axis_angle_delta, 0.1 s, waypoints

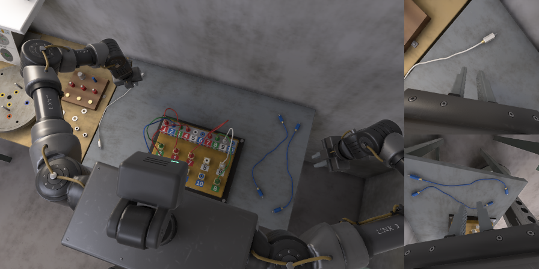R 412 -380 198, -13 28 -95, -91 -42 0, 21. L 542 419 94, 14 9 -99, 52 -85 0, 21. Base. Camera 83 -101 1238, 27 13 -95, 31 -95 -4

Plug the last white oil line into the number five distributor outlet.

right position: 0.0 0.0 0.0; rotation: 0.84 0.26 -0.47 0.8
left position: 1.1 0.6 -0.3; rotation: 0.30 -0.60 -0.74 14.0
base: 0.0 0.0 0.0
